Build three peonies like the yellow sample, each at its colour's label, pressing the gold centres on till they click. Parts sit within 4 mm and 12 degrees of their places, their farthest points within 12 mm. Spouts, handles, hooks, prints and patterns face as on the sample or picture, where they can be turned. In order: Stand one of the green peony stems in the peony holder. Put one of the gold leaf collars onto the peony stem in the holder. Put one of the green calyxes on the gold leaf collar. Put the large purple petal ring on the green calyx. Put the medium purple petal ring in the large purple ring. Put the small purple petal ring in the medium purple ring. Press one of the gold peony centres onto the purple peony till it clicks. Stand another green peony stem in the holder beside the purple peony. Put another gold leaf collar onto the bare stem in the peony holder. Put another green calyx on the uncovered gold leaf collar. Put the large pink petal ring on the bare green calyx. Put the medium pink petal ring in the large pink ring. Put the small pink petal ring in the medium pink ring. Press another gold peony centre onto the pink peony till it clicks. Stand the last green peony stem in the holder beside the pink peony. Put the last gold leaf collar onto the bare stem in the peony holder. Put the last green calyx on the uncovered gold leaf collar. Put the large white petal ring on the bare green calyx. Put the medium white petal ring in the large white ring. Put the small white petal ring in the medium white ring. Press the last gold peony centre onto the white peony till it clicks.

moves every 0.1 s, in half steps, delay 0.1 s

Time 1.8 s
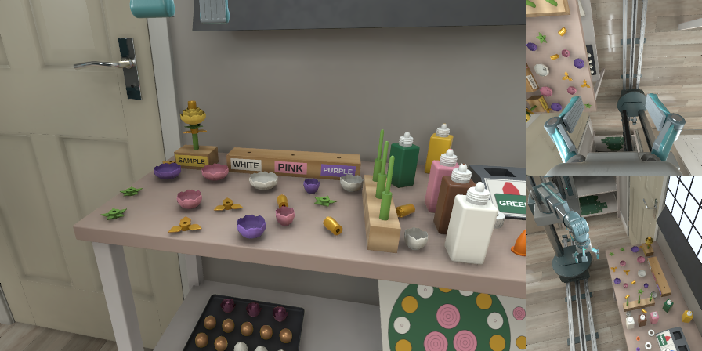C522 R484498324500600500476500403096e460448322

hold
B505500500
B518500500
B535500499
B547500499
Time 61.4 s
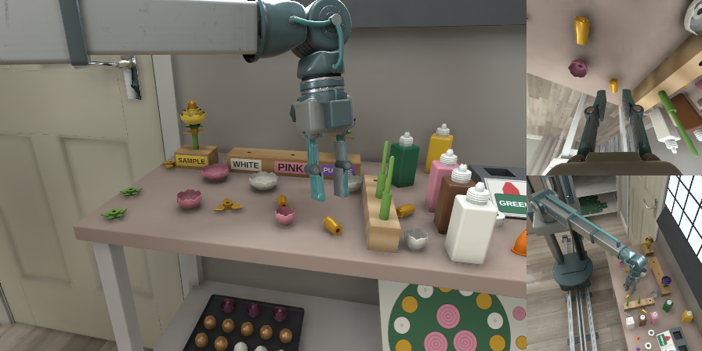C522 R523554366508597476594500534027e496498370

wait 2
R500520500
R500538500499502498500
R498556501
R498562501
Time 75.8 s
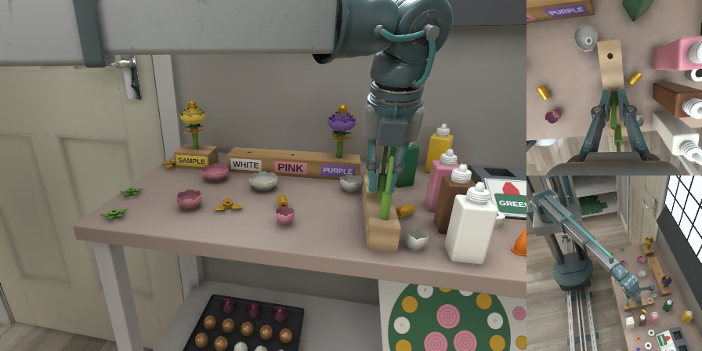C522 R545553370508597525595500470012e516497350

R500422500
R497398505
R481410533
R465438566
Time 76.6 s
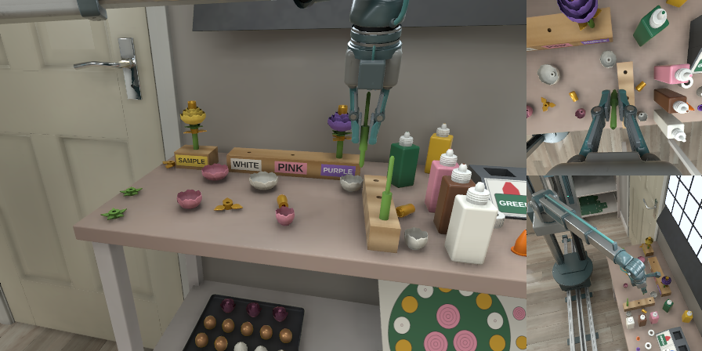C522 R537537385508597525595500470012e507483365

R429522629
R429520629
R432520626
R434520622
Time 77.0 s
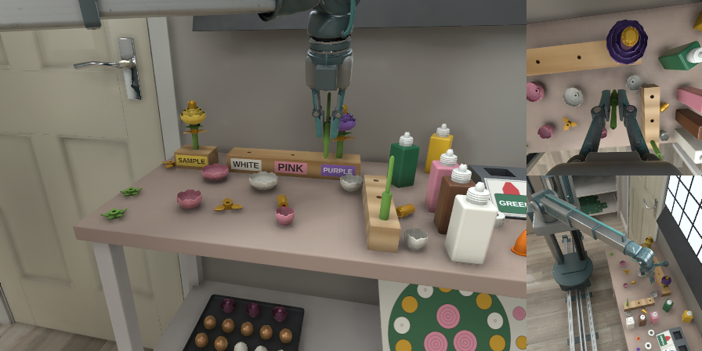C522 R526540405508597525595500470012e497486383

R444518603
R454514581
R471508552
R483504529
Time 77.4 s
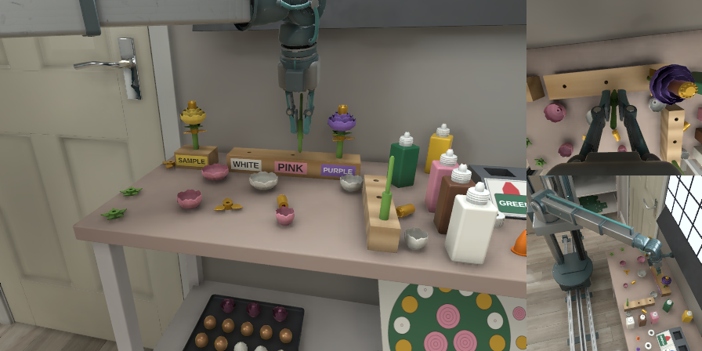C522 R517542421508597525595500470012e490488395

R492502515
R497502505
hold
hold
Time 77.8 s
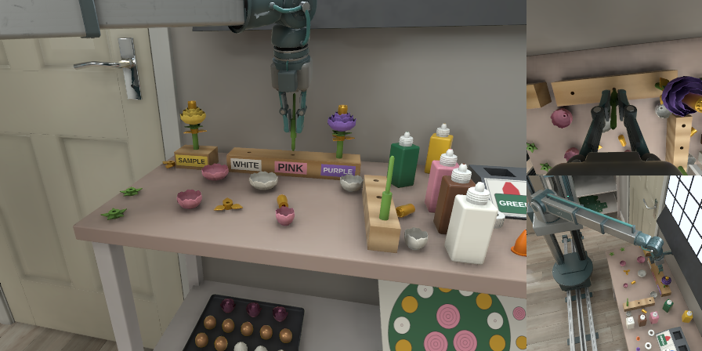C522 R515543424508597525595500470012e490489397

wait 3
R500506500
R500516500
R500528500
R500538500
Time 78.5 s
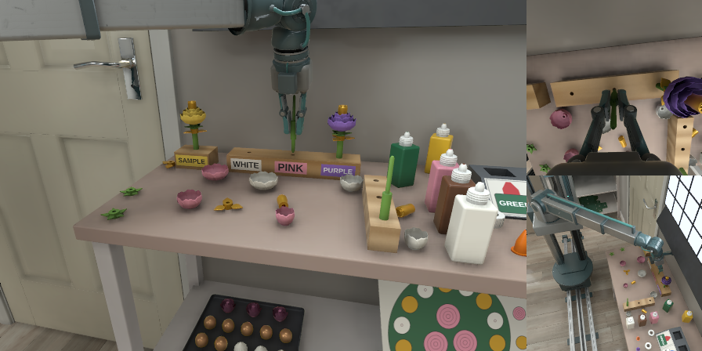C522 R515545424508597525595500470012e490490397

R500542500
R500542500
R500534500
R500522500
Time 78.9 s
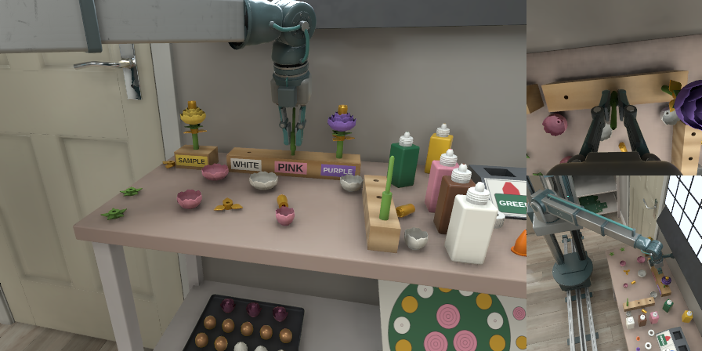C522 R515551424508597525595500470012e490496397

R500510500
hold
hold
hold
R500500500500500500510
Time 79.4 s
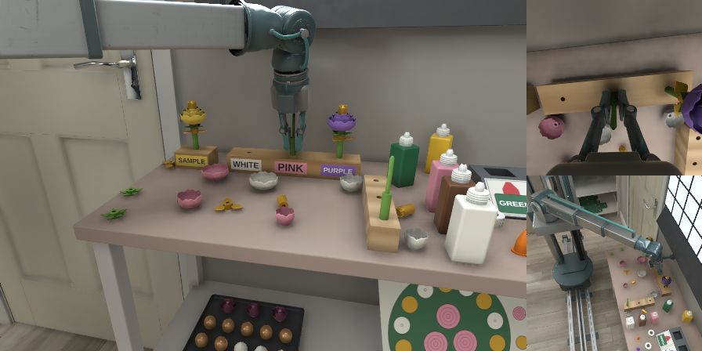C522 R515553424508597525595500470012e490497397

hold
hold
hold
R499498498
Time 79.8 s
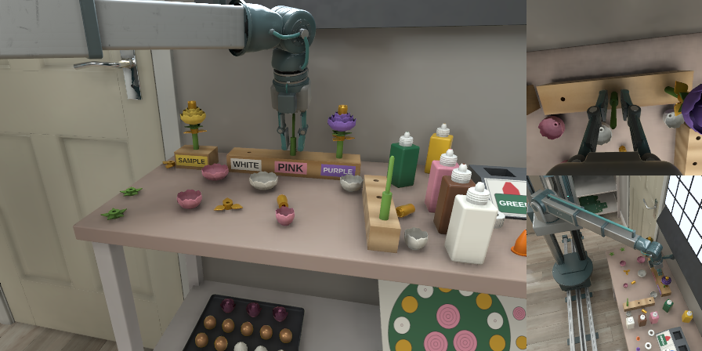C522 R515553424508597525595500470022e490497397

R495488488
R490476474
R479460446500504500500
R465450424500508500500
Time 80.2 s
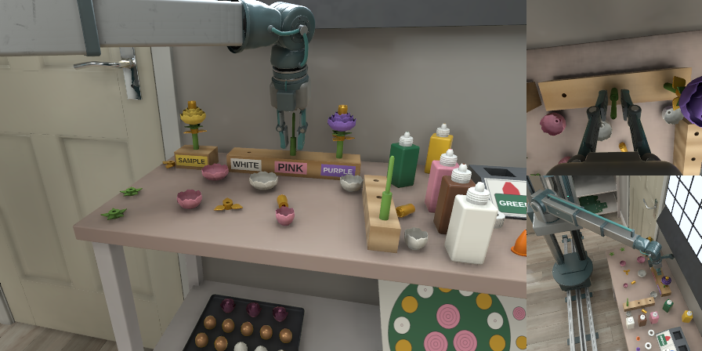C522 R514550421508597525595500470022e488495394

R445462407502522499500
R430484402504532499500
R421506404506542498500
R417520408506546498505
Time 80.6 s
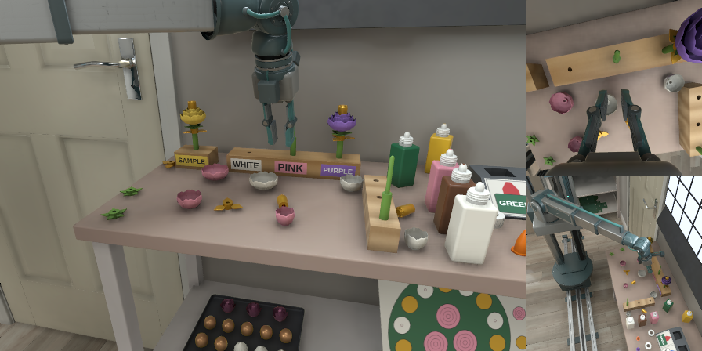C522 R505546406512596525590500457022e476491380

R418526412505548496500
R419528414505548496500
R422528417505548496500
R426526421505544496500
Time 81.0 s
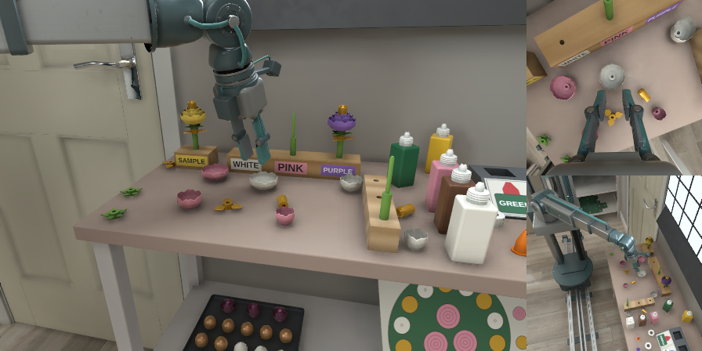C522 R492550392520595524576500435027e458495367

R438520435505536496500
R452516452503528497500
R469510468502518499500
R483508483
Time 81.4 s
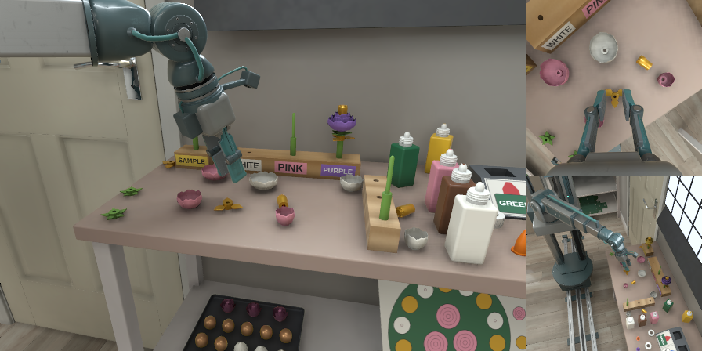C522 R483553383526594522563500423027e446498360

hold
R497502497499502498500
hold
hold
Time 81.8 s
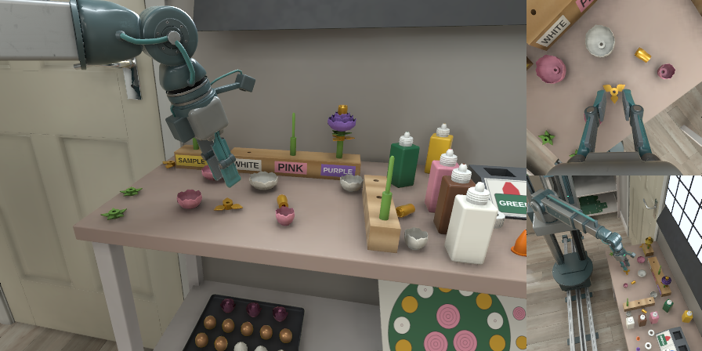C522 R483553382527594521562500421027e445499359

hold
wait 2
R500518500
R500538500
R500556500
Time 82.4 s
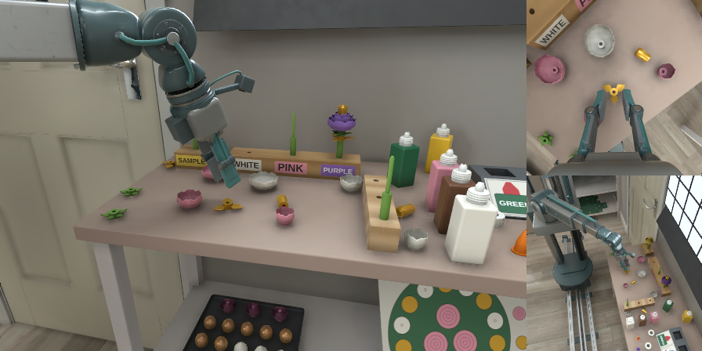C522 R482555382527594521562500421027e445500359

R500562500
R498550501
R500534500
hold
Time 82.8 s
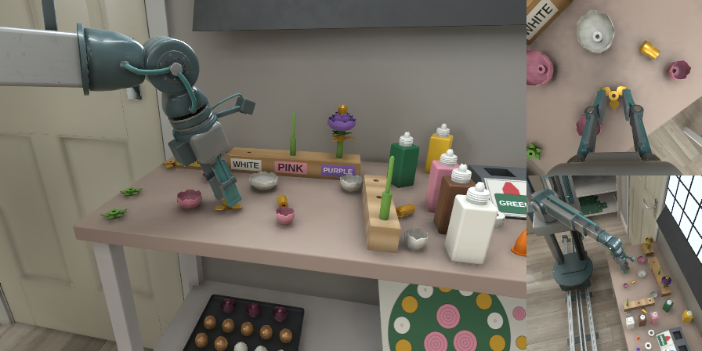C522 R482563382527594521562500421027e445506359

hold
hold
hold
R500500500501500502483
hold
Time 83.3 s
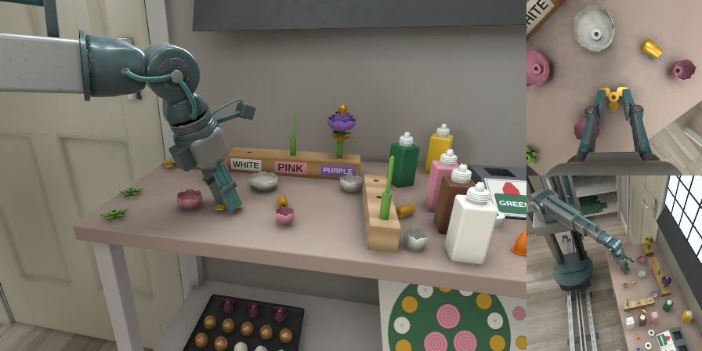C522 R482564382527594521562500421027e445508359

hold
R500500500500500500500
hold
hold
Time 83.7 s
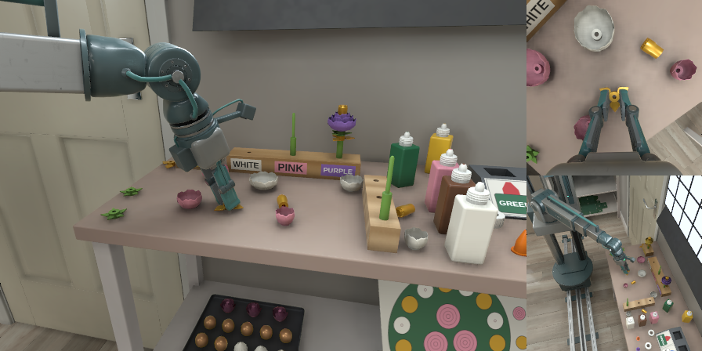C522 R482564382527594521562500421016e445508359

hold
R500500500500500500493
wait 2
R501484504
R506464510500498500500
R521438530500496500500
R538418549500494500500
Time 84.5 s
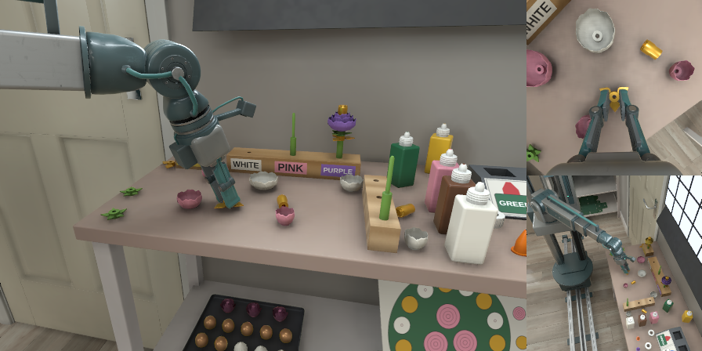C522 R483561383527594521562500422016e446504360

R554408570500492500500
R561406582500490500500
R565406589500488500500
R568410592500488500500
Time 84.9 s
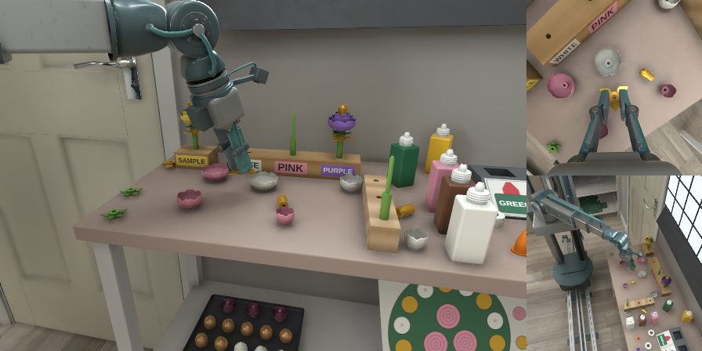C522 R491547394526594522565500424016e456492371

R570414595500488500500
R574422597502490499500
R579434599502490499500
R580450597502492499500
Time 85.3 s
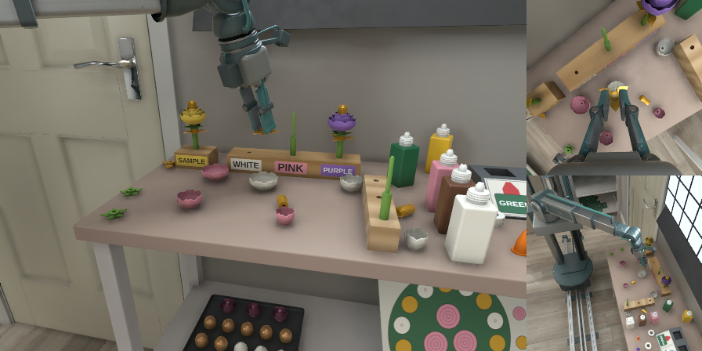C522 R500535407524594523569500428016e465484381

R571468584500494500500
R558486566
R538496544
R522500526
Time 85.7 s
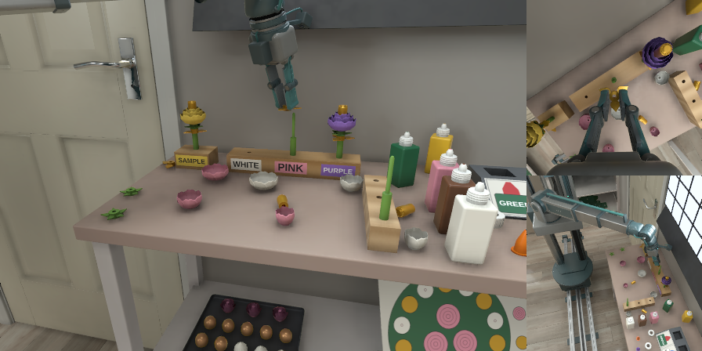C522 R513529421523594524572500431016e479478395

hold
hold
hold
hold
